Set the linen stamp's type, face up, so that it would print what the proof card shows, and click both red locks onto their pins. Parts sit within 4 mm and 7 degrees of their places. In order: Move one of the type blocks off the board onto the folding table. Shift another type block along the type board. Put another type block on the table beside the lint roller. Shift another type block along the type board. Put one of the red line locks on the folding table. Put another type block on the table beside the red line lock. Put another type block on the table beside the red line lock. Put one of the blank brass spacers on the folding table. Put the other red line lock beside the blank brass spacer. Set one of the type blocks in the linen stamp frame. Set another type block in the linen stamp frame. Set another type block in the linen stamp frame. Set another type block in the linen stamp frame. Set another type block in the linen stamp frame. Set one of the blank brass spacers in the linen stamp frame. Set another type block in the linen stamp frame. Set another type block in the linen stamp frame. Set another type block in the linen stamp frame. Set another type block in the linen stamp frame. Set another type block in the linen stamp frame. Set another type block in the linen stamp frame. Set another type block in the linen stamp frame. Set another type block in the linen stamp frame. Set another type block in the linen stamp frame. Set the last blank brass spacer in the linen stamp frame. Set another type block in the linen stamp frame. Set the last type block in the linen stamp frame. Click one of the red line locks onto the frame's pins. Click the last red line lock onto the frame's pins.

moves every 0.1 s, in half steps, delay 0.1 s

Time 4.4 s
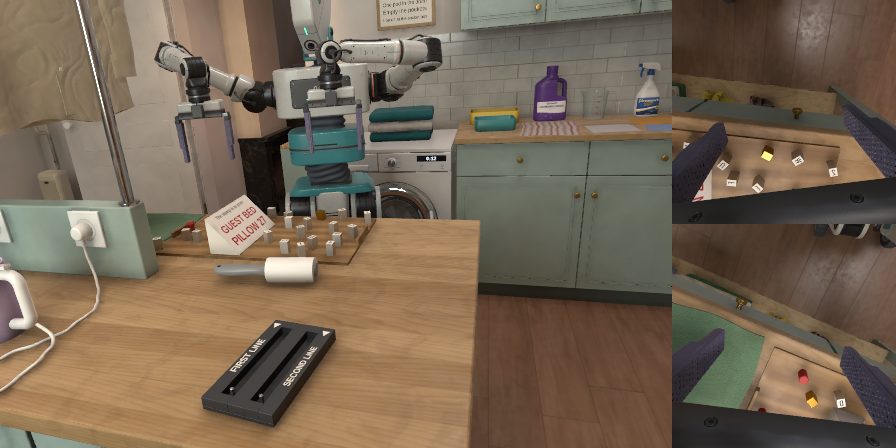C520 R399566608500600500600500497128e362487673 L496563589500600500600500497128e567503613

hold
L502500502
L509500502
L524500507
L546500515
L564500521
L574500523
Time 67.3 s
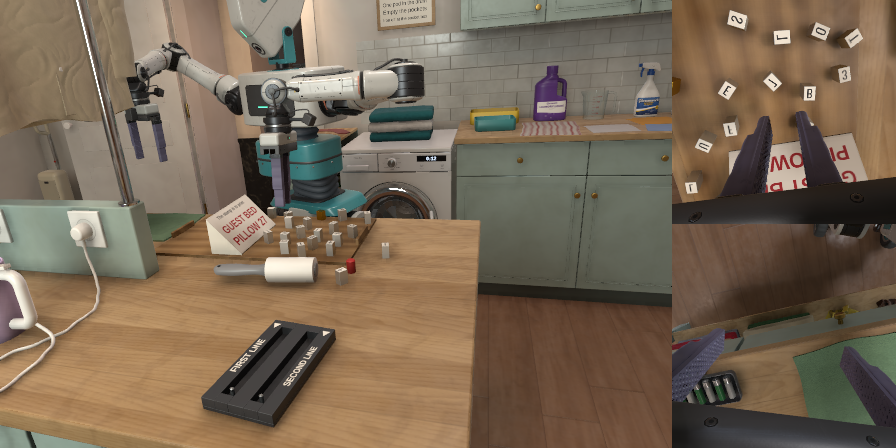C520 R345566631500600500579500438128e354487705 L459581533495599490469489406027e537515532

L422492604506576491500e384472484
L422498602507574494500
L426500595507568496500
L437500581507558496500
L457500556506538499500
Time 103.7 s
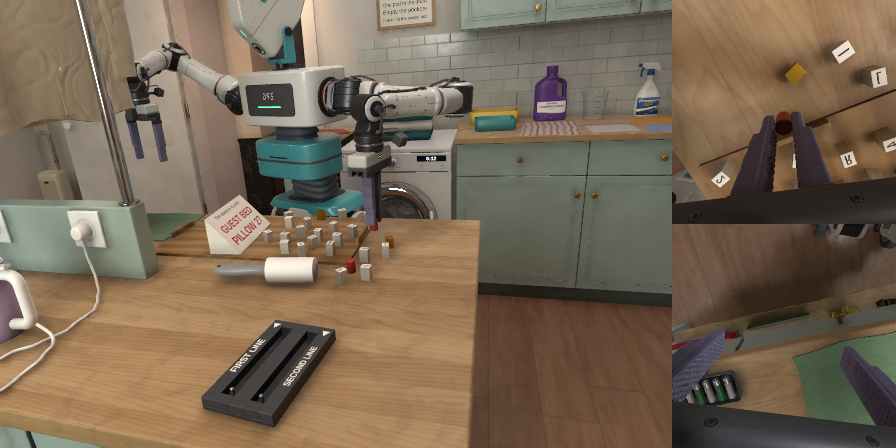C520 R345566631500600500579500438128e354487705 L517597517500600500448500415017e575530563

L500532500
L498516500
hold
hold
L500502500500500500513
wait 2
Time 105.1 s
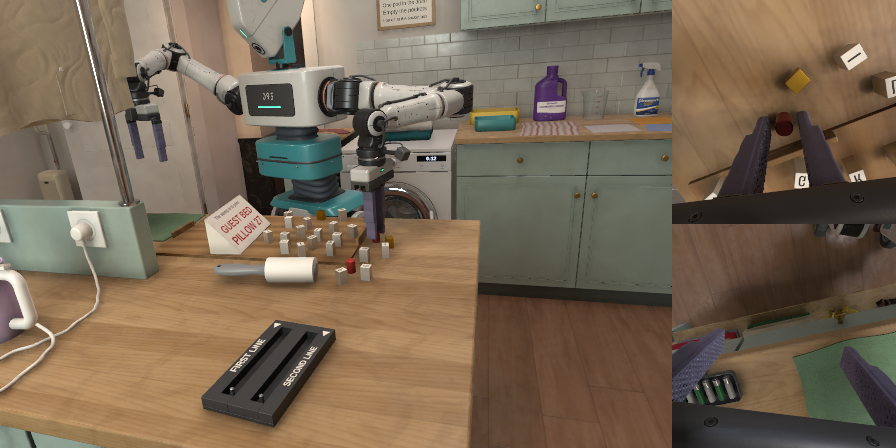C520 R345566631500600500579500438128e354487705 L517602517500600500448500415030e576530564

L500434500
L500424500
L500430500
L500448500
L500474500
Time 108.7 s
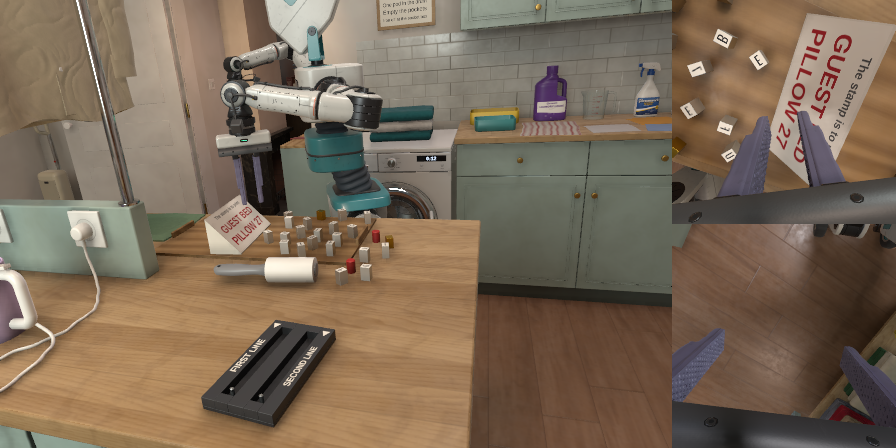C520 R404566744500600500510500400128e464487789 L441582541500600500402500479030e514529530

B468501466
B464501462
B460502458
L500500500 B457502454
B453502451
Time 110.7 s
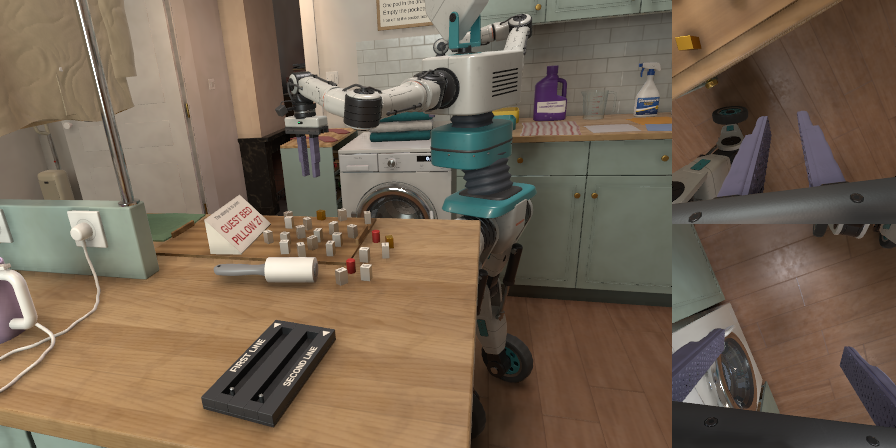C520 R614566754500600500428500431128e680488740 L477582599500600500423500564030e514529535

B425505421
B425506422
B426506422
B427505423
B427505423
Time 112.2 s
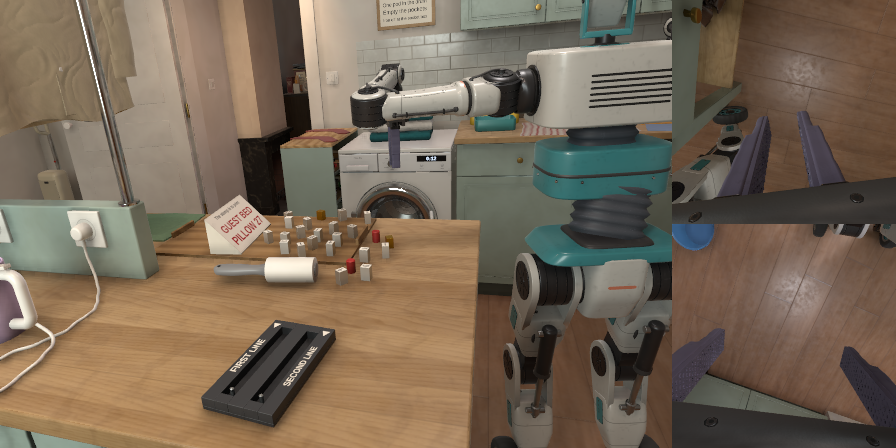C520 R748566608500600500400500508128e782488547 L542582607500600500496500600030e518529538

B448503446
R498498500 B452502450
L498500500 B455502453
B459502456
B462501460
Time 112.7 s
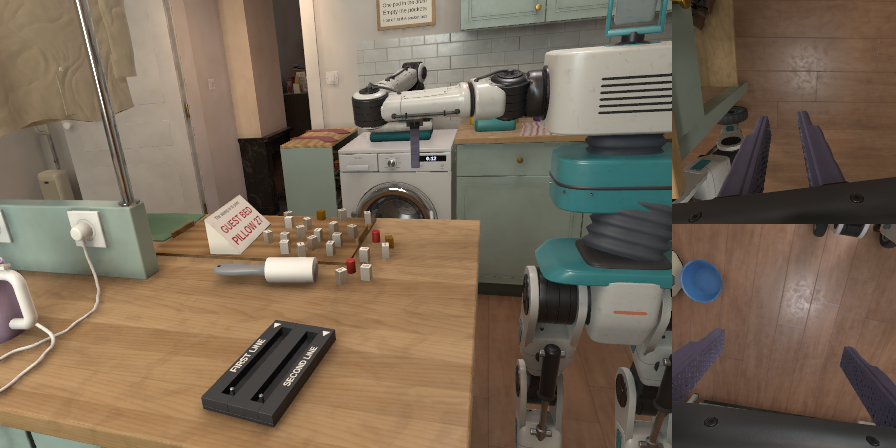C520 R758566561500600500404500527128e779487494 L556582601500600500516500599030e519529538

R498500502 B466501464
L500500500 B469501468
B473501472
B477500476
L500500500 B481500479
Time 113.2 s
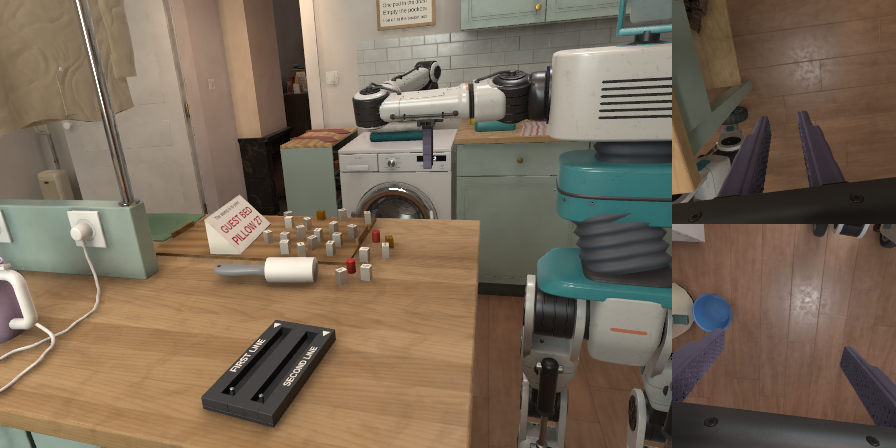C520 R760565531500600500408500539128e772487460 L564582596500600500528500596030e520529537

B485500484
L498500500 B489500489
R498500502 B493500493
hold
hold
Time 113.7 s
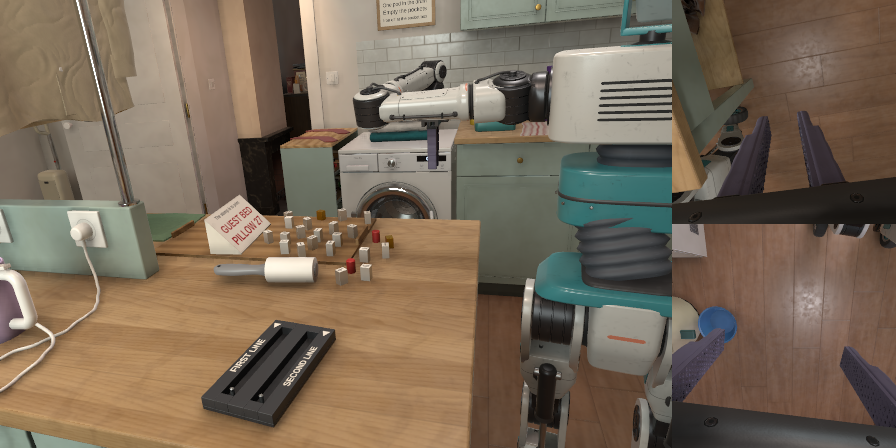C520 R760565519500600500410500543128e767487446 L567582594500600500533500594030e520529537

hold
hold
hold
hold
B500500505
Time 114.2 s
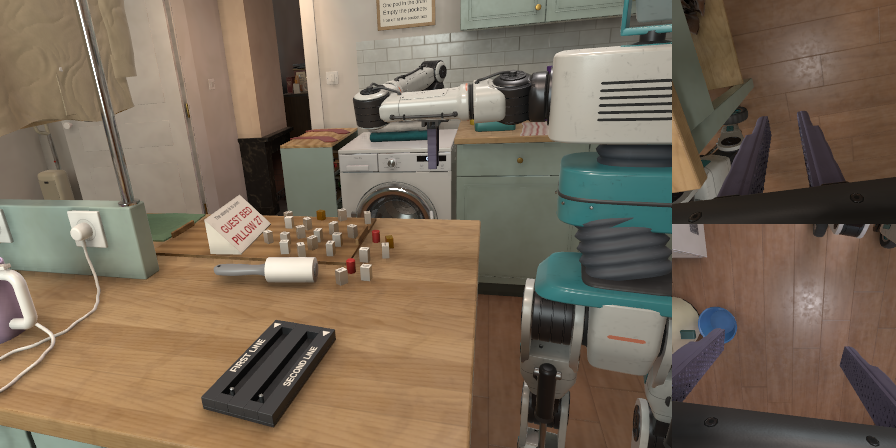C520 R760565520500600500410500543128e767487446 L567582594500600500533500595030e520529537

B500500513
B500500524
B499500534
R498500502 L498500498 B499500543
B499500551
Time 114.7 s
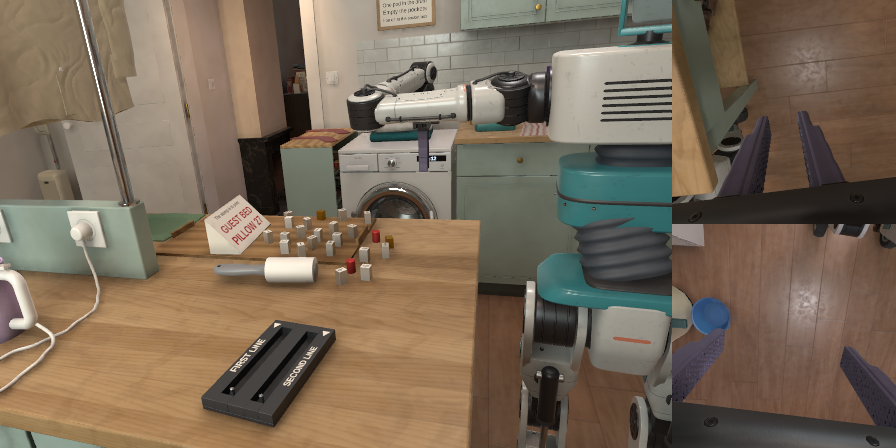C520 R755566529500600500407500536128e769487454 L557582587500600500525500597030e516529529

B499500559
B499500566
L498500498 B499500571
B498500574
R498500500 B498500577
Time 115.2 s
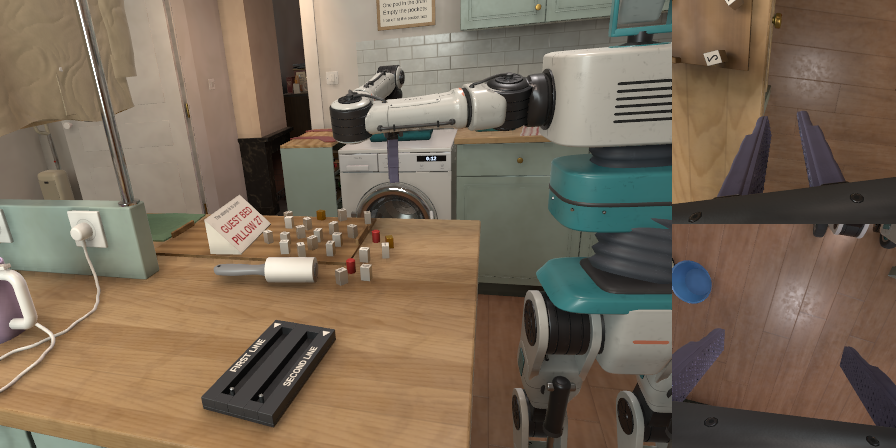C520 R735566558500600500400500509128e768487491 L528582559500600500497500600030e505529489

B498500579
B499500579
B499500577
B499500574
B498500570
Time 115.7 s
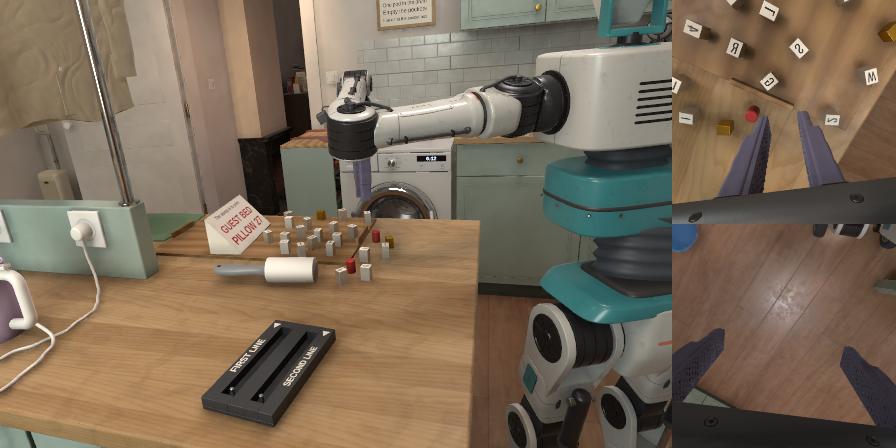C520 R708566579500600500402500482128e760487520 L509582525500600500471500596030e505530455

B498500565
B499500559
R502500502 L500500502 B499499551
B499499542
R502500500 B499500533
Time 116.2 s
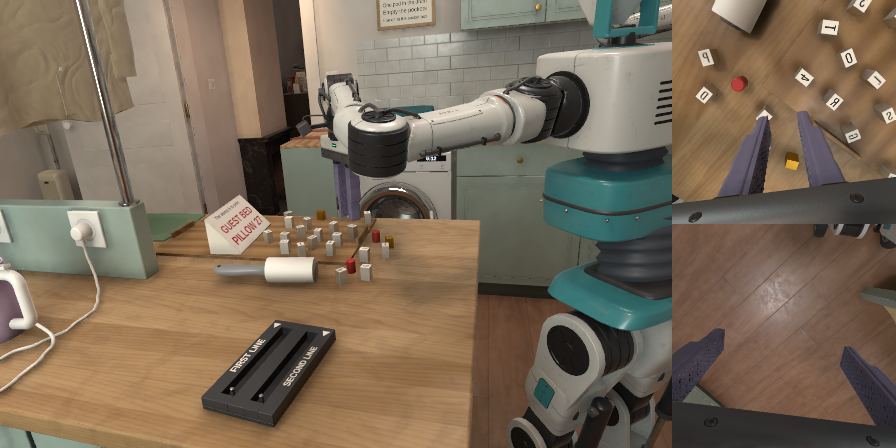C520 R681566591500600500409500459128e743487549 L501582491500600500449500586030e515529418

B500501524
B500500514
R502500500 L501500504
hold
hold
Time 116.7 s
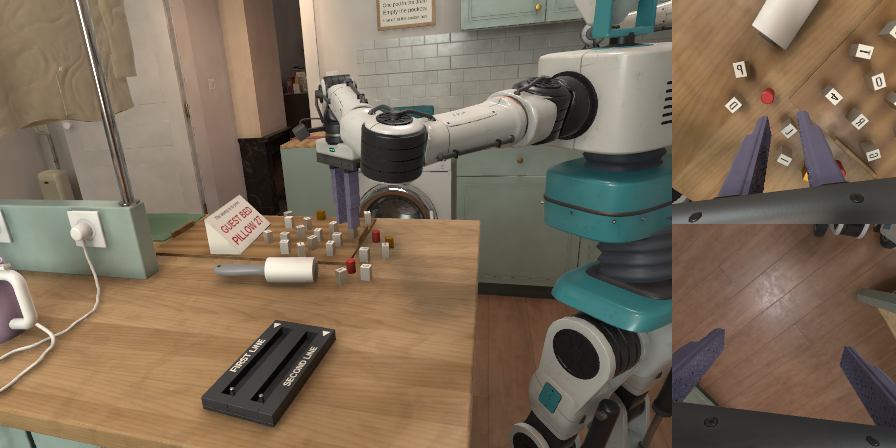C520 R676565593500600500411500455128e739487554 L500582484500600500445500583030e517529412

hold
L499504513500498500500
L500508529500496500500
L501514553500492500500
L500520576500488500500
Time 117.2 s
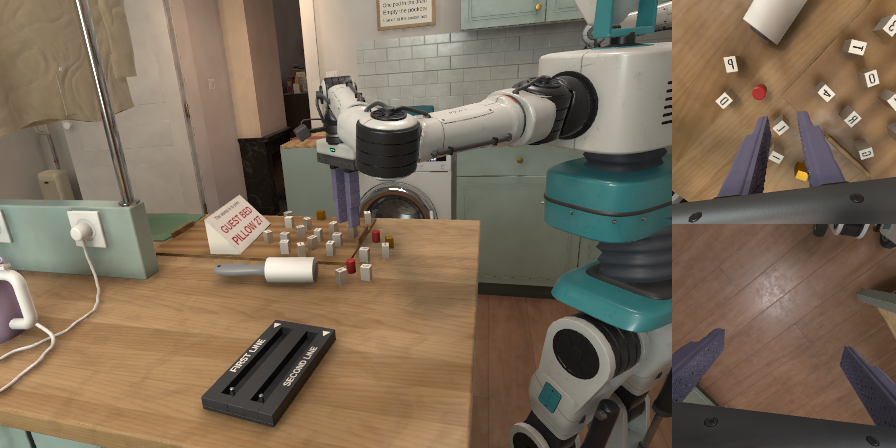C520 R676565592500600500411500455128e739487554 L500583489500600500443500582030e515528415

L500524596500484500500
L500526606500482500500
L501524600500482502500
L501522584502486502500
L500516557502490500500
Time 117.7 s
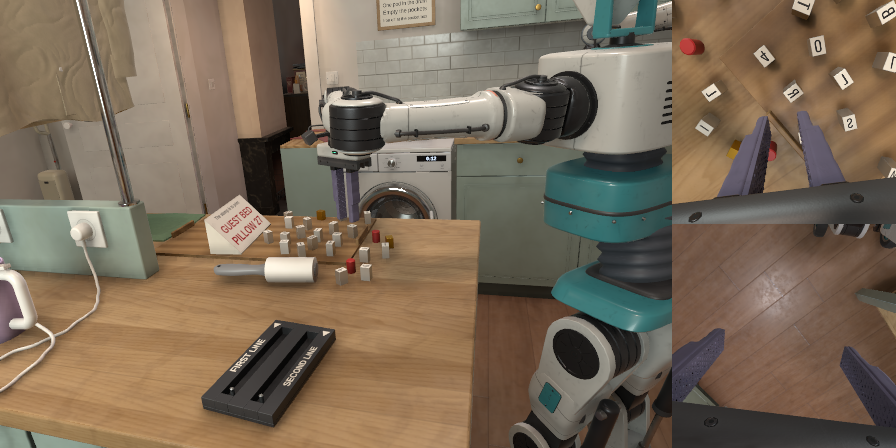C520 R676566593500600500411500455128e739487554 L500590516500600499430500572030e506524442

L499510533502494500500
L499504515
hold
hold
L504514501e500496502
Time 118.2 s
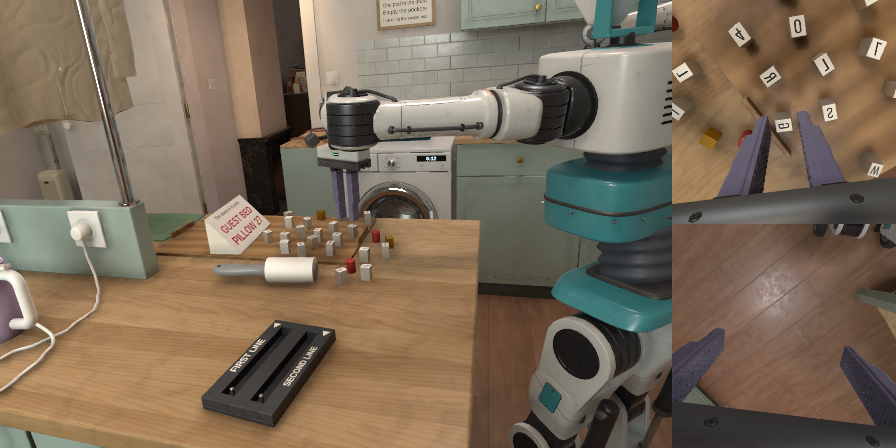C520 R676565592500600500411500455128e739487554 L500591521500600500428500570030e505524446

L507528503
L504532501
L500530500
L500520500
L500510500
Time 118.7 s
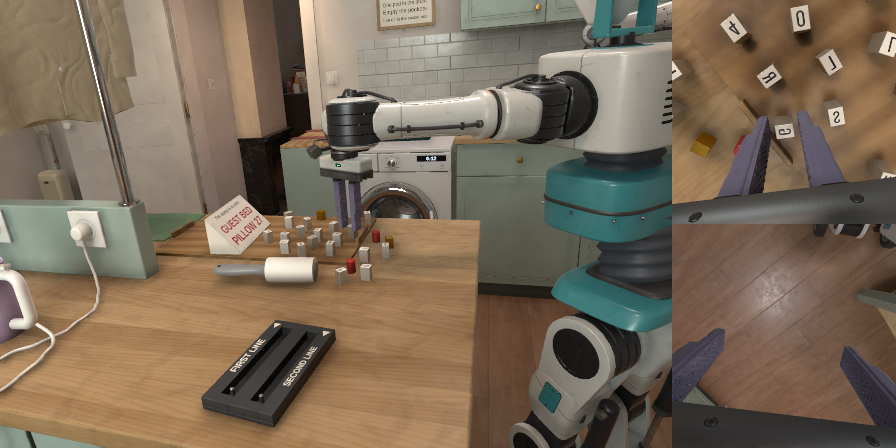C520 R676565592500600500411500455128e739487554 L501598521500600500428500570030e505524446

hold
L500502500
L500500500500500500470
hold
L500500500
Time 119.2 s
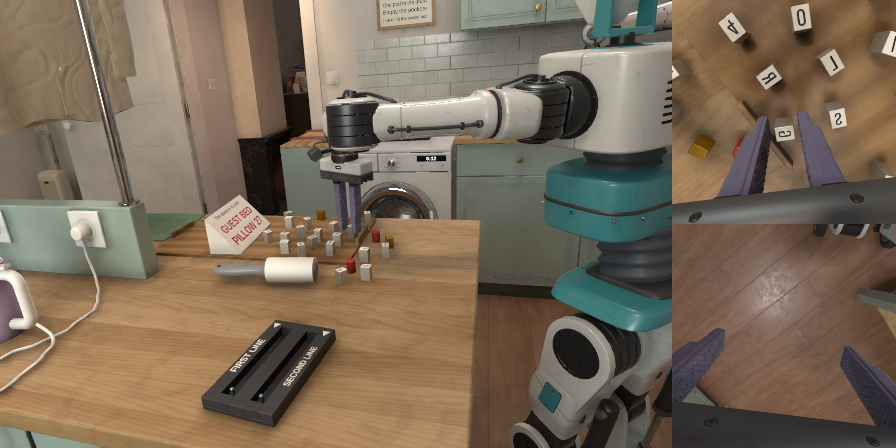C520 R676565592500600500411500455128e739487554 L501599521500600500428500570028e505525447

hold
hold
hold
L500482500
L499462496
L494446483500498500500
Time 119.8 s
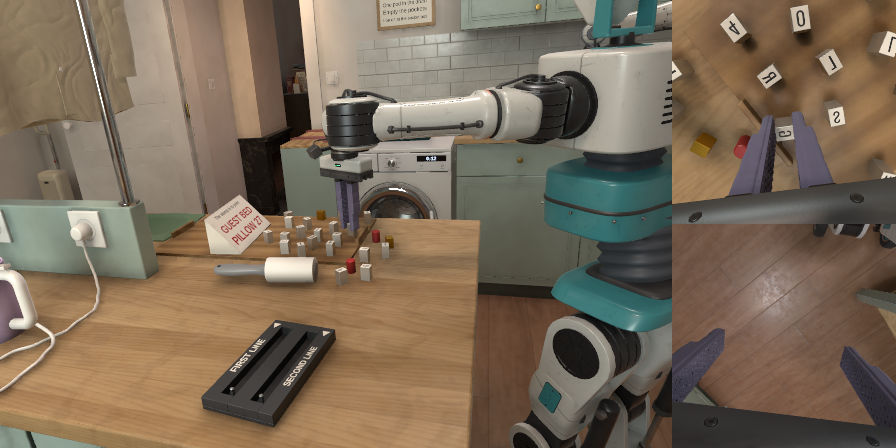C520 R676565592500600500411500455128e739487554 L501597521500600500428500570019e505525446

L490440463500496500500
L482450434500492500500
L475466409500490500500
L469478392500490500500
L465486385498490500500
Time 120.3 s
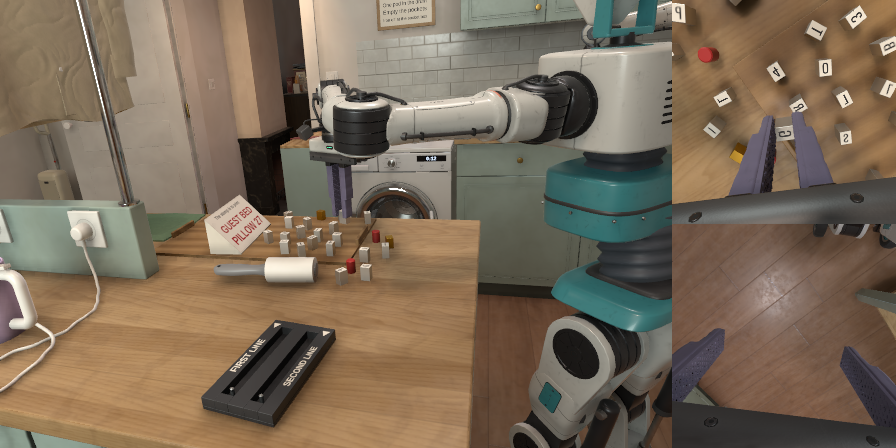C520 R676565592500600500411500455128e739487554 L496584505500600501424499565019e508524433

L465494383498488498500
L467498382498488498500e547528421
L467500382498488500500
L467500382498488500500
L465500383498488500500
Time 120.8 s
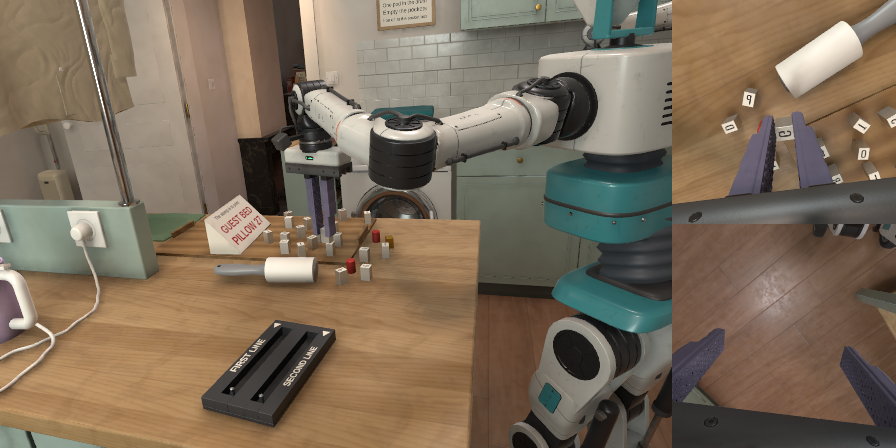C520 R676565592500600500411500455128e739487554 L487583472500600501417500556019e520531409

L465502383498490500500e550504446
L467502382498490500500e552486448
L467500382500488500500e546480457
L465504383500488500500e542478465
L465510385498488500500e537482472
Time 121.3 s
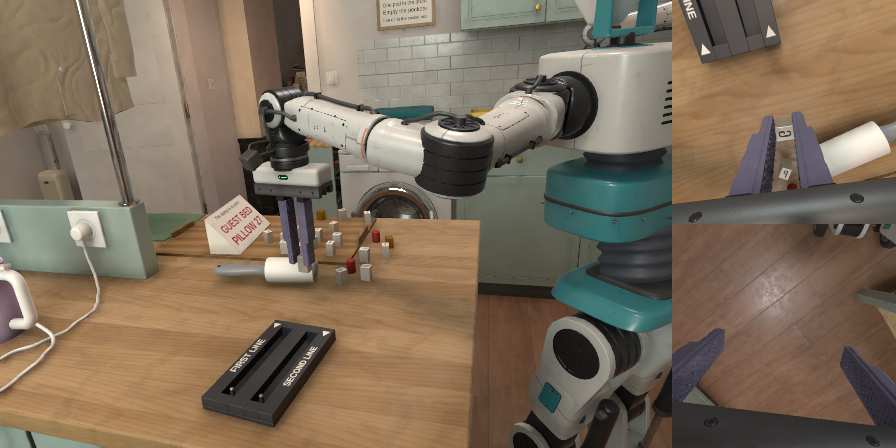C520 R676566592500600500411500455128e739487554 L477583440501600501412500547019e533530394

L467518394498490502500e528492480
L472524408498492502500e518502488
L482526432498492500500
L488524462
L494514483
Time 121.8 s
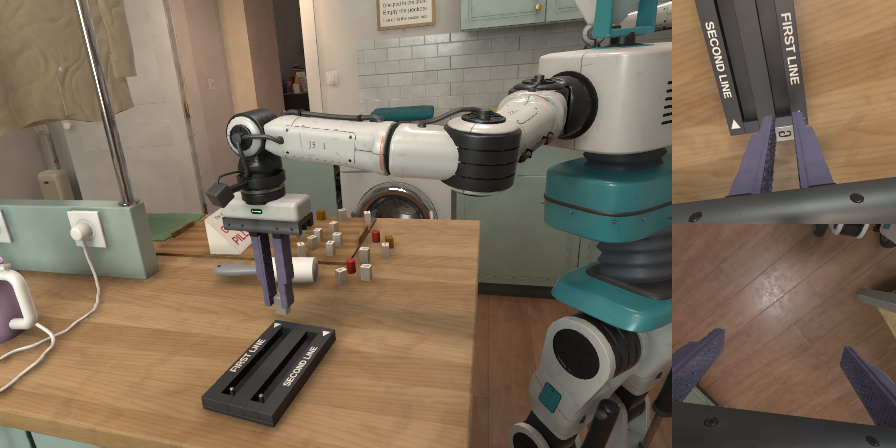C520 R676565592500600500411500455128e739487554 L470589415500600500408500539019e540529389

hold
hold
hold
L502514502
L503526503
L502528502
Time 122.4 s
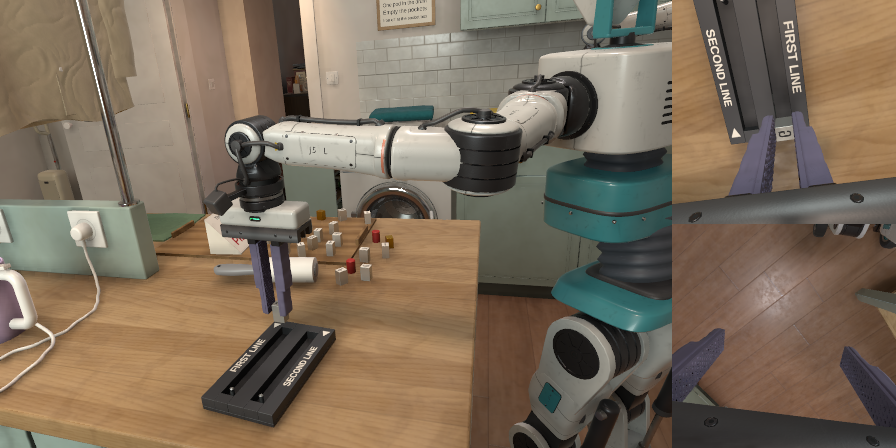C520 R676565592500600500411500455128e739487554 L470591414500600500408500539019e540529389

L500524502
L502522502
L503518503
L501514504
L500510502
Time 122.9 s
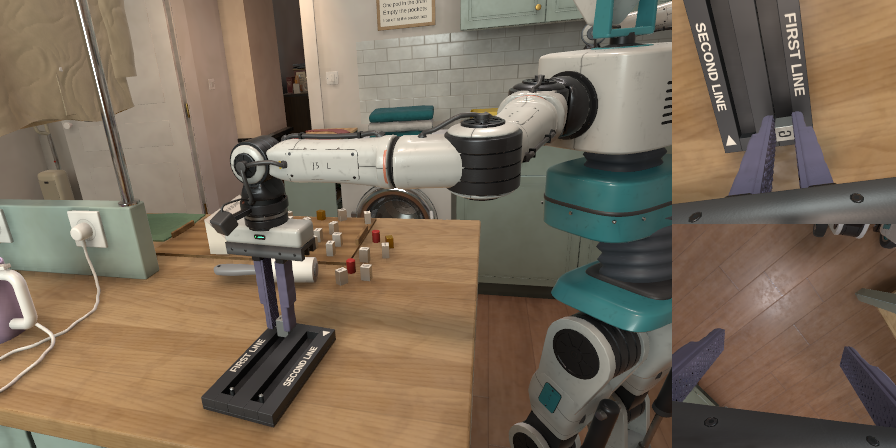C520 R676565592500600500411500455128e739487554 L470598415500600500408500539019e541530389

hold
hold
L500500502500500500511
hold
hold
hold
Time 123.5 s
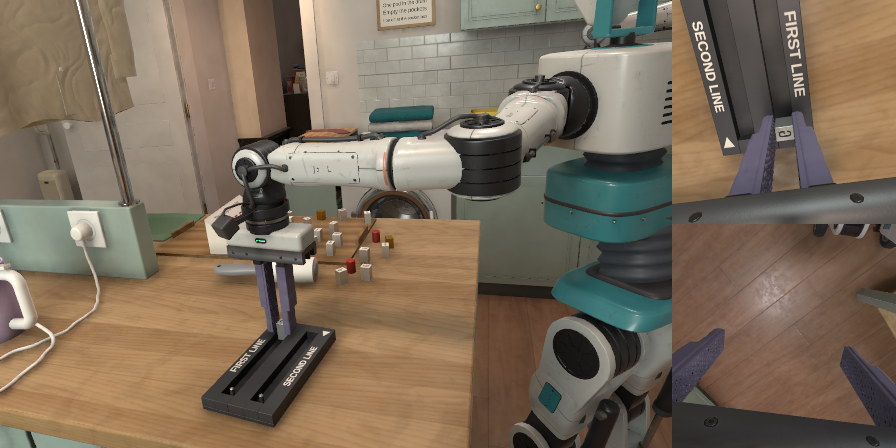C520 R676565592500600500411500455128e739487554 L470599415500600500408500539022e541530389

hold
hold
L500478500
L502458502
L514462516502496500500
L526474537502492502500e511506494
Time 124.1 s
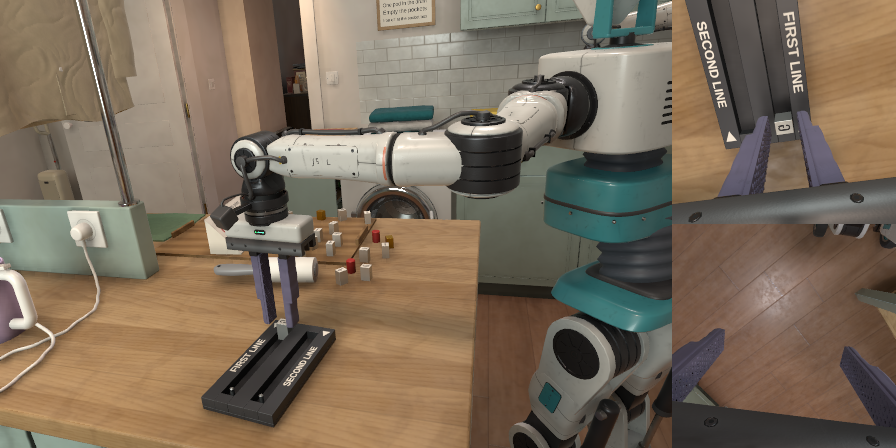C520 R676565592500600500411500455128e739487554 L471595415500600500408500539030e541529389

L546488570503486503500
L563496595505480503500
L573500611507478503500
L574500619507478503500e497512503
L569502622508476500500
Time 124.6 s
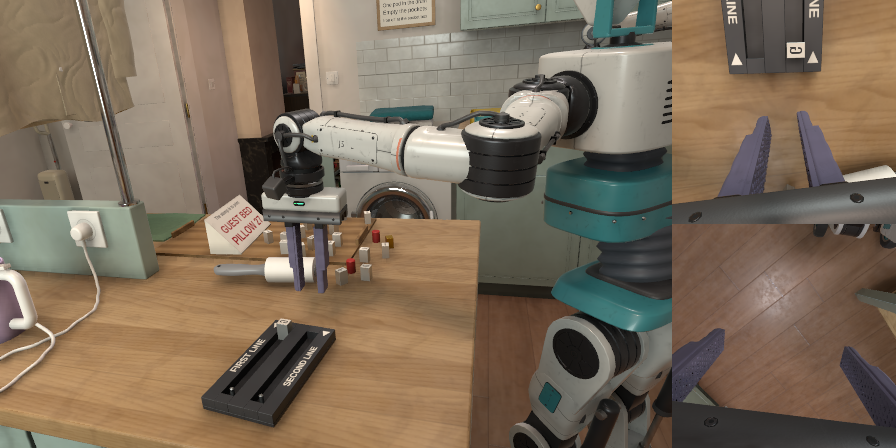C520 R676565592500600500411500455128e739487554 L484591436496600503403496526030e545530386

L561500624508476500500
L552500622508476500500
L542502620508476500500e438500546
L530502620510476500500e432502555
L517500619511476502500
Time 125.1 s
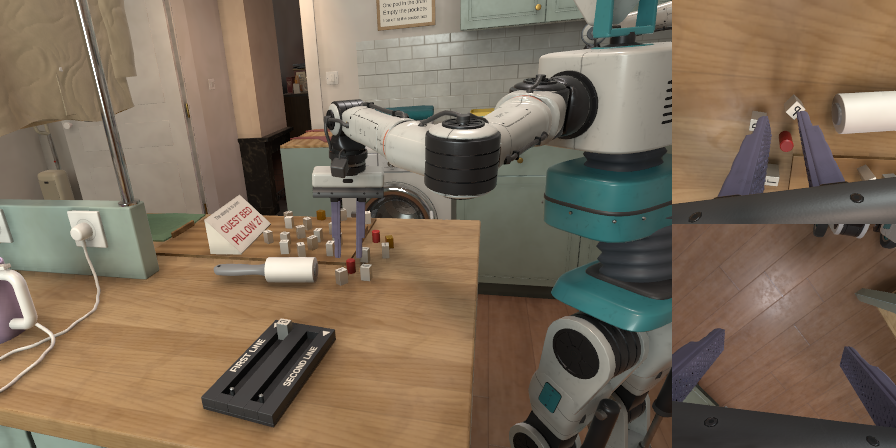C520 R676565592500600500411500455128e739487554 L500591468493599508400493503030e533531394

L506500617508476500500
L494500616508476500500
L477500615511476502500
L466500611511476502500
L454500610510476500500
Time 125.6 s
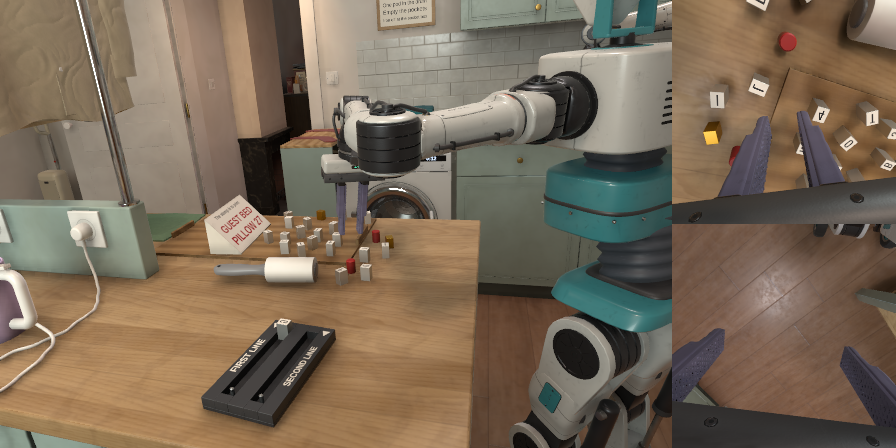C520 R676565592500600500411500455128e739487554 L500591501489598514402492480030e514527417

L442498611510476500500
L429498611511476502500e475492595
L421498611511476502500e480490600
L413498608513478501500e487492603
L406498606513478501500e495496603
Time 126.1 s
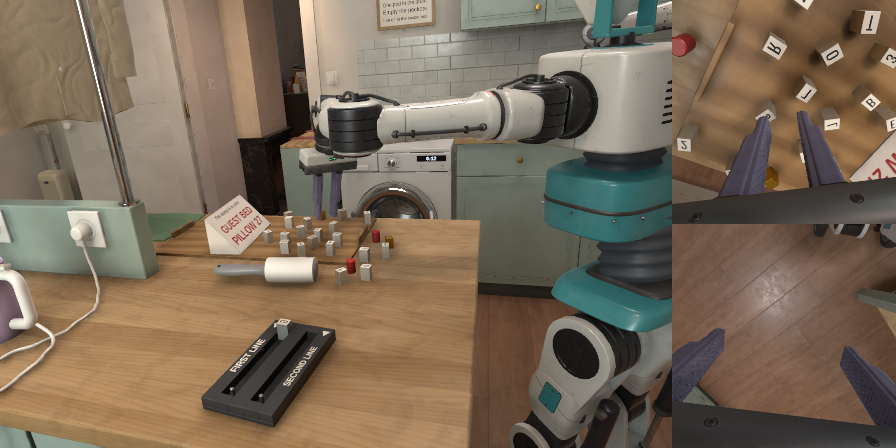C520 R676565592500600500411500455128e739487554 L484591531486597519410495457030e506525444

L406496598511478502500
L414496586509480502500
L436496563507486503500
L457496538505492503500
L477498515504496501500
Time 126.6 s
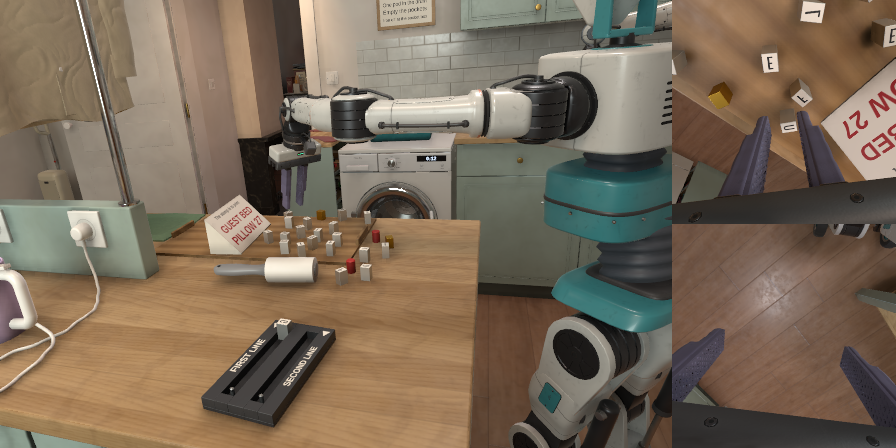C520 R676566593500600500411500455128e739487554 L462590557482596524419500441030e508525475

L490500502502498502500
hold
hold
hold
hold
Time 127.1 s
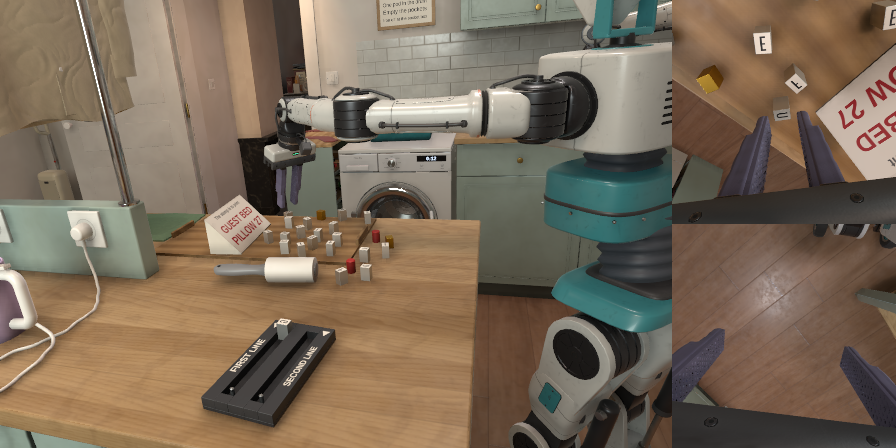C520 R676565592500600500411500455128e739487554 L460590558482595525420500440030e508526476

L502514500
L504528501
L502536500
L500534500
L500524500
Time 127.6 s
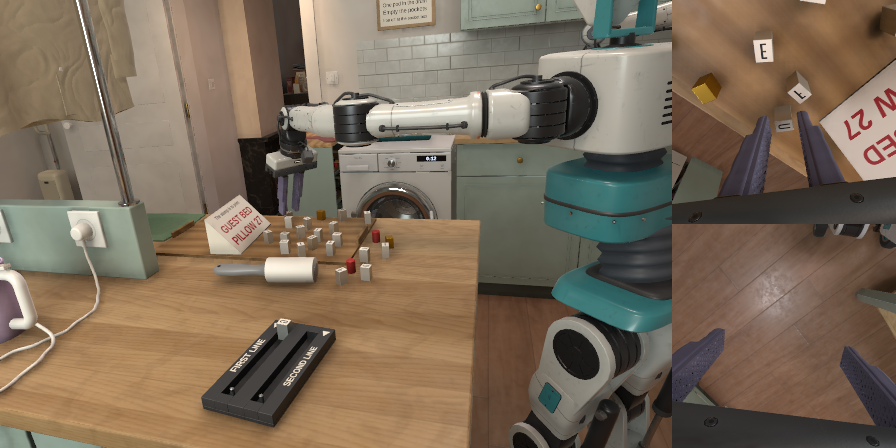C520 R676565592500600500411500455128e739487554 L460596558481595525420500440030e508528475

L500512500
L500504500
hold
L500500500500500500470
hold
hold
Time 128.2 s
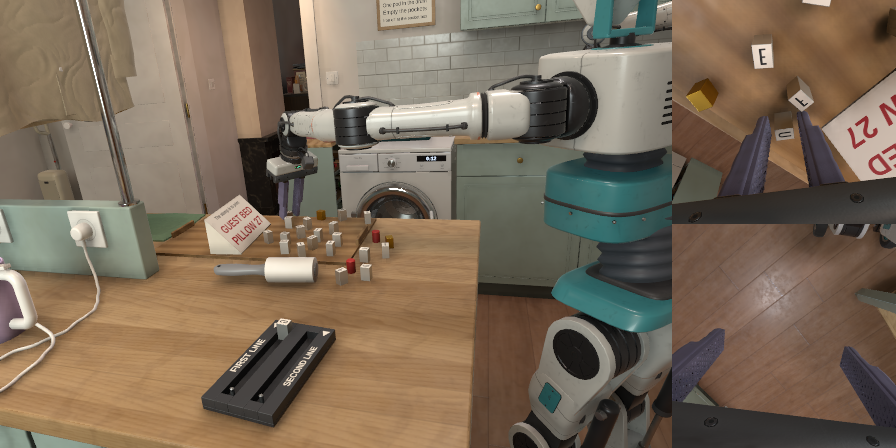C520 R676565592500600500411500455128e739487554 L460599558481595525420500440030e508529475

hold
hold
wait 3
L500478500
L502456498500502500500e496478493
L502444481500504500500e493472479
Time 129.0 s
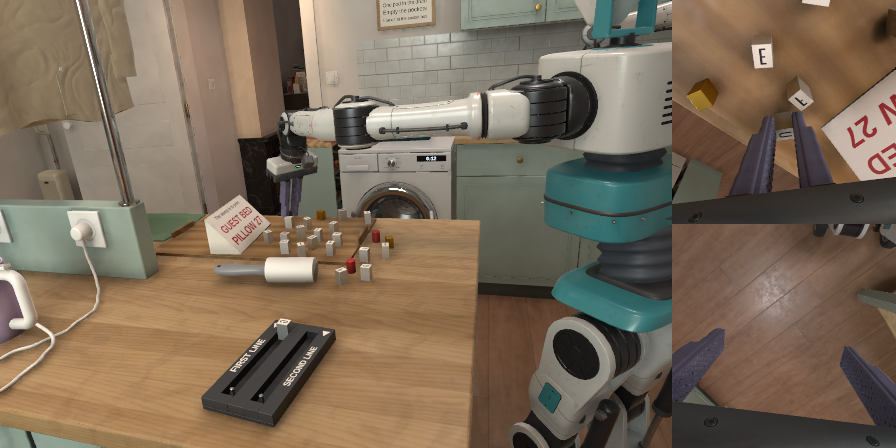C520 R676565592500600500411500455128e739487554 L460597558481595525420500440019e508529475

L503444458498508498500e491476457
L503464426498514498500e487488421
L505488399498520498500e488498394
L507500380498524498500e495502380
L508498374497526497500
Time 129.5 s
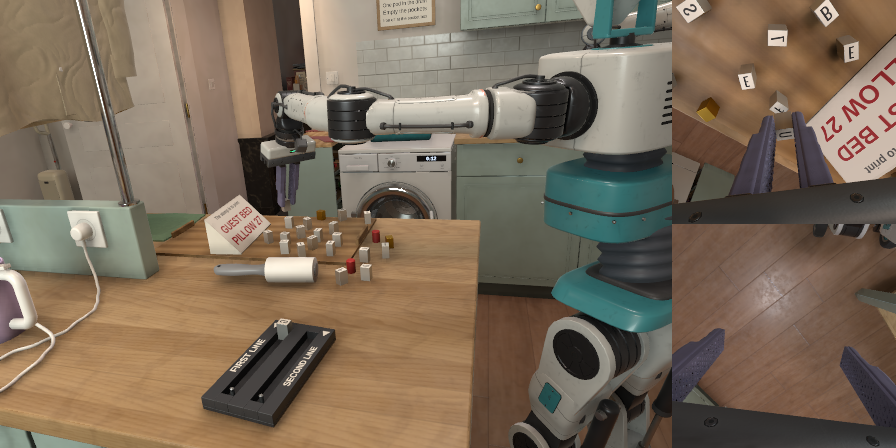C520 R676565592500600500411500455128e739487554 L461586540484595526413499451019e505524452

L509488369495528497500
L509476369495528497500
L509478369498526498500
L509490367498526498500
L507496368498526498500
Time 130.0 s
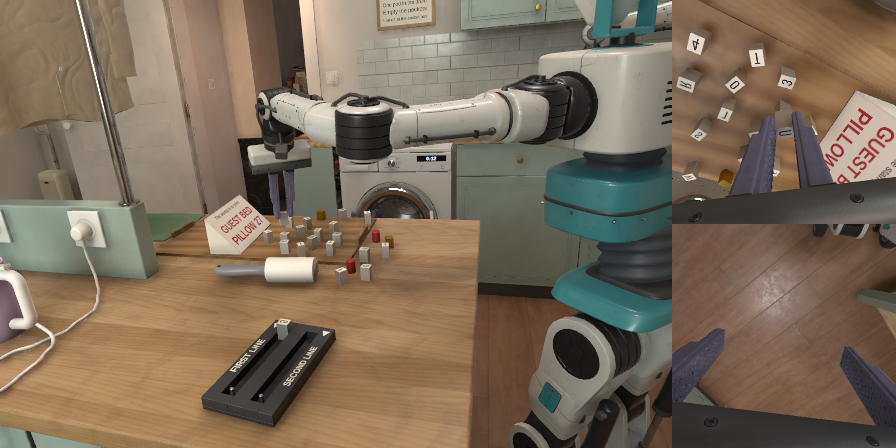C520 R676565592500600500411500455128e739487554 L463583508491596527404499472019e510526427

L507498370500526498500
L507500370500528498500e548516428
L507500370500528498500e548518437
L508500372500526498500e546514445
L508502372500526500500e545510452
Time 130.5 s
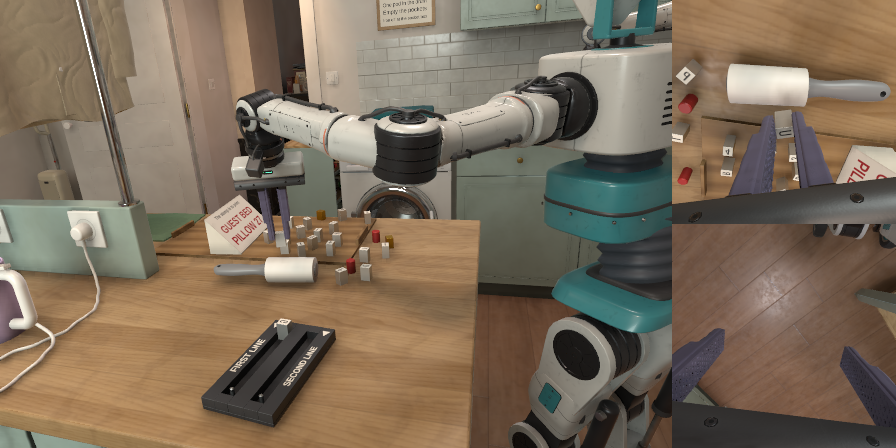C520 R676565592500600500411500455128e739487554 L465582472499596528400500497019e522530405

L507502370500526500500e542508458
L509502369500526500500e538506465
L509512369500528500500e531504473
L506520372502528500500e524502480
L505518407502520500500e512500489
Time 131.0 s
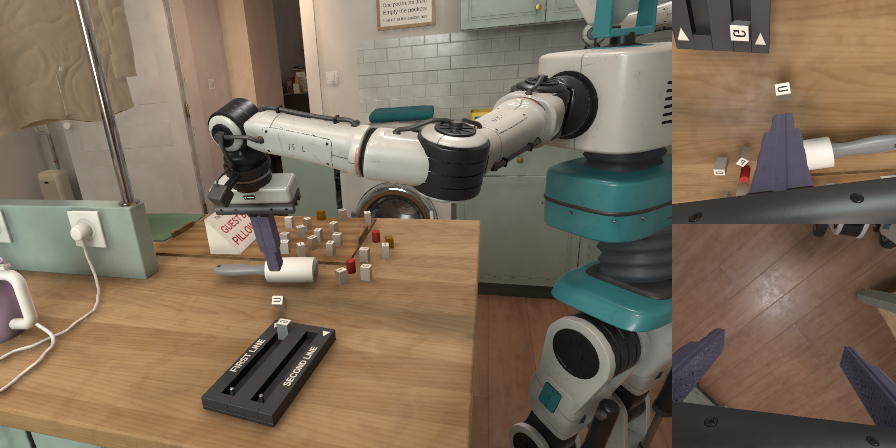C520 R676566592500600500411500455128e739487554 L467583436507596528402500522000e533532394

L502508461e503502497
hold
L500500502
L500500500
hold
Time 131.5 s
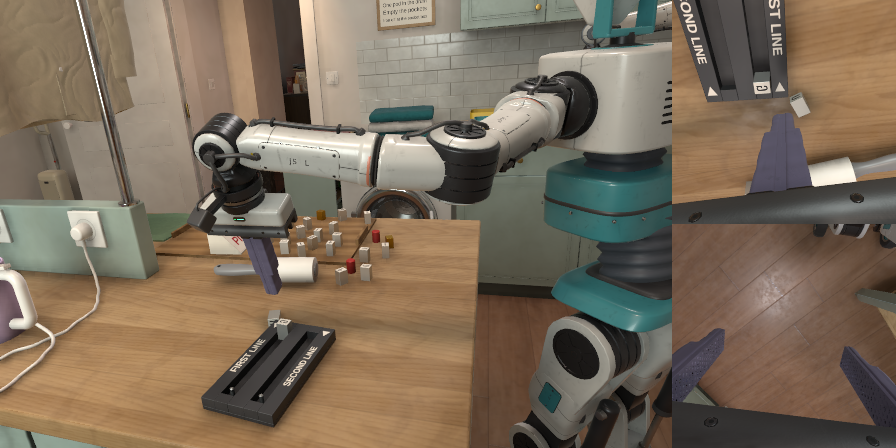C520 R676566593500600500411500455128e739487554 L468586424509595529405500531000e535532393

hold
L498502502504496499532
L497504507510492500500
L495508513520486500500
L494510518529480500500
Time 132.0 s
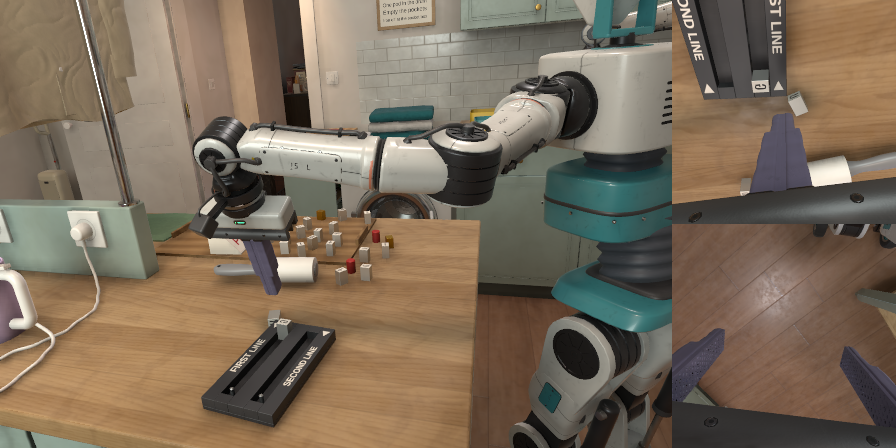C520 R676565592500600500411500455128e739487554 L467586425508594534404499527006e535533393

L492514520534476497500
L489514525538474496500
L489512525538476494500
L492510520533480493500
L495508513523486495500
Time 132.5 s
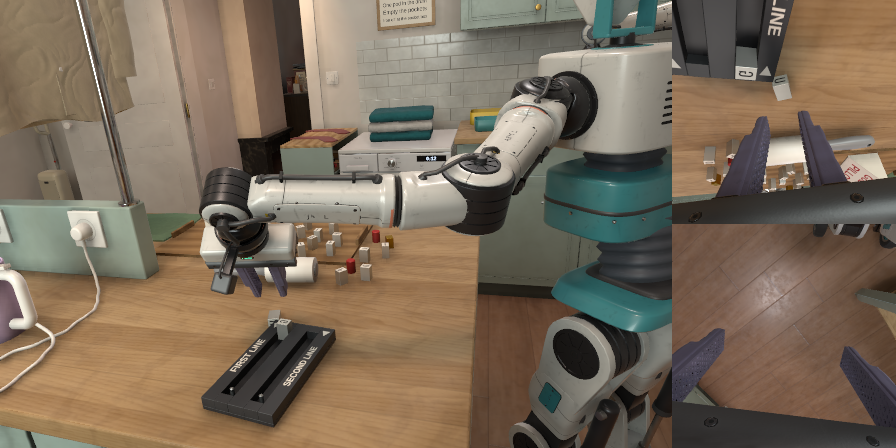C520 R676565592500600500411500455128e739487554 L465590431501577564400498504032e539541391

L496506509514492497500
L499502504506496499500
hold
L500500500500500500500
hold
L500502500
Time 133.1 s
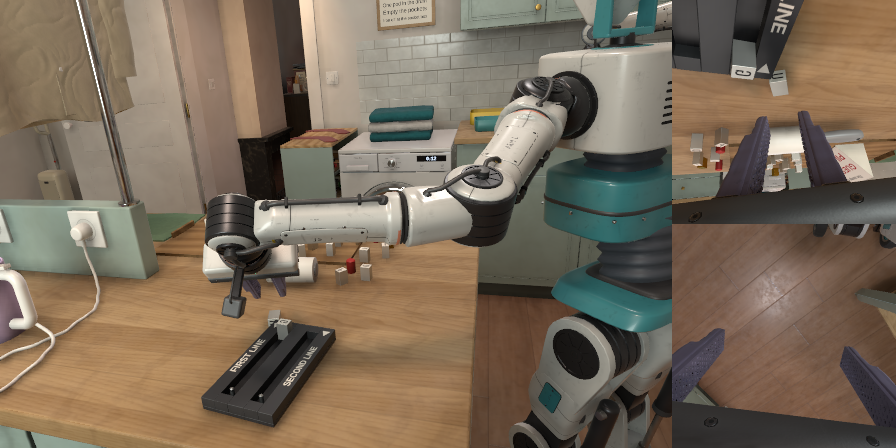C520 R676565592500600500411500455128e739487554 L464591432498571571400500498032e540545392

L502506498
L502514498500502500500
L500532500
L498544500
L500546500
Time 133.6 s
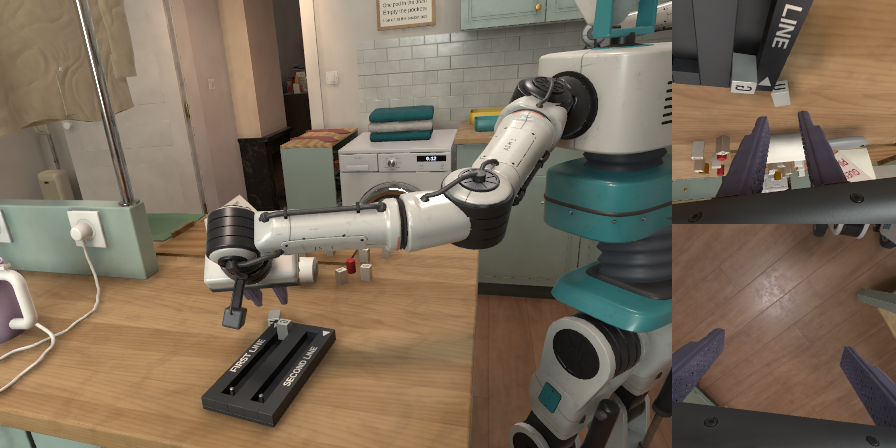C520 R676565592500600500411500455128e739487554 L464596432499571571400500499032e540546392

L500538500
L500524498
L500512500
L500506500
hold
